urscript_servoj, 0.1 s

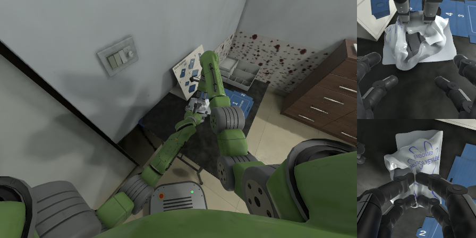R joints 2 25 65 15 49 -133 74, 626 -221 852, 0 0 -100, 89 -46 0, 0, tips 18 -8 149, 18 6 147, -18 7 148, -18 -8 149. L joints -44 -18 57 66 0 -58 124, 542 -176 817, 73 -42 -54, -50 -87 0, 99, tips 18 58 147, 18 -57 147, -18 -36 147, -18 36 147. Torso joints 588. Base. Head -7 56. Camera 104 -9 1423, 55 -7 -83, -12 -99 0
servoj([0.0399, 0.4397, 1.1382, 0.2596, 0.8487, -2.3158, 1.2942]) # right
rq_move(255) # right
set_thumb([0.018, -0.008, 0.149]) # right
set_index([0.018, 0.006, 0.147]) # right
set_middle([-0.018, 0.007, 0.148]) # right
set_ring([-0.018, -0.008, 0.149]) # right
servoj([-0.7697, -0.3174, 1.0001, 1.1600, -0.0037, -1.0206, 2.1593]) # left
rq_move(55) # left
set_thumb([0.018, 0.058, 0.147]) # left
set_index([0.018, -0.057, 0.147]) # left
set_middle([-0.018, -0.036, 0.147]) # left
set_ring([-0.018, 0.036, 0.147]) # left
set_torso([0.588])
set_base([0.000, 0.000, 0.0000])
set_head([-0.1183, 0.9793])

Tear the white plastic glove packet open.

servoj([0.0386, 0.4537, 1.1453, 0.2793, 0.9028, -2.3936, 1.3490]) # right
set_thumb([0.018, 0.023, 0.130]) # right
set_index([0.018, -0.030, 0.122]) # right
set_middle([-0.018, -0.031, 0.122]) # right
set_ring([-0.018, 0.032, 0.121]) # right
servoj([-0.7714, -0.3189, 1.0002, 1.1523, -0.0109, -1.0112, 2.1626]) # left
rq_move(54) # left
set_thumb([0.018, 0.057, 0.147]) # left
set_torso([0.592])
set_base([0.000, 0.000, -0.0001])
set_head([-0.1156, 0.9795])
